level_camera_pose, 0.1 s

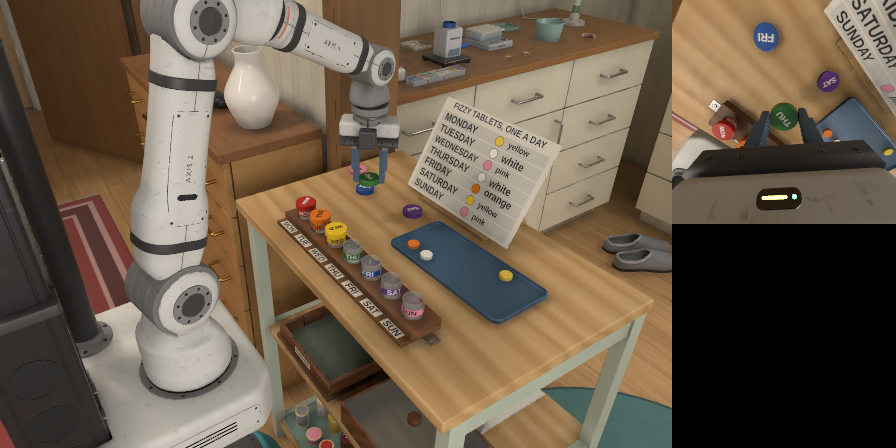R 55 529 991, 0 100 1, 99 0 -16, 40. Base. Camera 627, -1 54 84, 100 2 0
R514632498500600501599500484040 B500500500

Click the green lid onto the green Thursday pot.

R511630484500600500597500477030
